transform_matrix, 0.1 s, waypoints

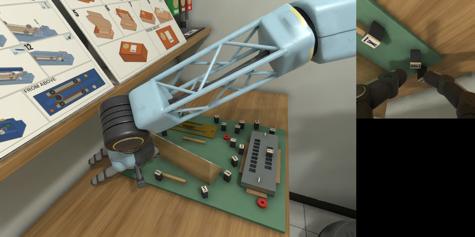R 1018 271 76, 37 -37 -85, 75 67 4, 25, tips 0 -25 176, 30 122 159, 0 23 178, -30 122 159. Camera 696 589 511, 37 -74 -56, -91 -40 -8
matrix: -0.556 0.745 0.368 1.018 0.650 0.666 -0.366 0.271 -0.517 0.036 -0.855 0.076; gripper: 0.025; thumb: 0.000 -0.025 0.176; index: 0.030 0.122 0.159; middle: 0.000 0.023 0.178; ring: -0.030 0.122 0.159

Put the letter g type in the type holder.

matrix: -0.568 0.733 0.375 1.017 0.640 0.679 -0.358 0.270 -0.517 0.037 -0.855 0.056; index: 0.030 0.125 0.157; middle: 0.000 0.022 0.178; ring: -0.030 0.125 0.157
